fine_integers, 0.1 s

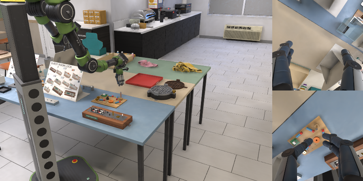R 568 -13 166, 0 0 -100, -12 -99 0, 26, tips 0 -22 145, 12 21 147, -12 21 147. L 466 679 335, 0 0 -100, -74 67 0, 126, tips 0 75 145, 12 -74 147, -12 -74 147. Base. Camera -400 -1577 902, 54 74 -40, 80 -59 -2
56821,-1262,16597,31356,-1916,4,2568,0,-2205,14536,1152,2074,14667,-1152,2074,14667,46582,67866,33454,-12796,28664,-12,12610,0,7517,14543,1152,-7408,14653,-1151,-7408,14653,0,0,0

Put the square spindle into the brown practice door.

56966,-973,13614,31358,-1916,20,2594,0,-2249,14574,1152,2043,14615,-1152,2043,14615,46528,67896,33464,-12790,28647,-35,12610,0,7519,14542,1151,-7410,14652,-1152,-7410,14652,19,-13,-4
